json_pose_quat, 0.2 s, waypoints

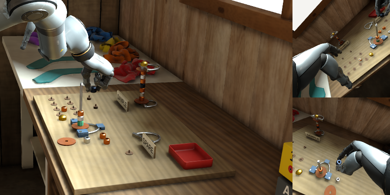R 539 -21 185, -5 34 -94, 99 -7 -8, 6, tips 17 30 123, 25 60 125, 6 45 65, -13 42 57. L 442 299 240, -1 0 -100, -99 16 1, 96, tips 17 13 122, 29 -106 123, 6 -107 125, -18 -107 121. Base. Camera 116 -1359 630, 39 87 -32, 92 -39 7
{"right": {"position": [0.539, -0.021, 0.185], "rotation": [0.145, -0.725, -0.666, -0.098], "gripper": 0.006, "thumb": [0.017, 0.030, 0.123], "index": [0.025, 0.060, 0.125], "middle": [0.006, 0.045, 0.065], "ring": [-0.013, 0.042, 0.057]}, "left": {"position": [0.442, 0.299, 0.240], "rotation": [0.004, 0.647, -0.762, -0.003], "gripper": 0.096, "thumb": [0.017, 0.013, 0.122], "index": [0.029, -0.106, 0.123], "middle": [0.006, -0.107, 0.125], "ring": [-0.018, -0.107, 0.121]}, "base": [0.000, 0.000, 0.000]}

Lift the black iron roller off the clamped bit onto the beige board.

{"right": {"position": [0.550, -0.061, 0.160], "rotation": [0.144, -0.725, -0.666, -0.098], "gripper": 0.000, "thumb": [0.019, 0.034, 0.122], "index": [0.025, 0.054, 0.123], "middle": [0.006, 0.045, 0.067], "ring": [-0.013, 0.042, 0.059]}, "left": {"position": [0.441, 0.300, 0.240]}}
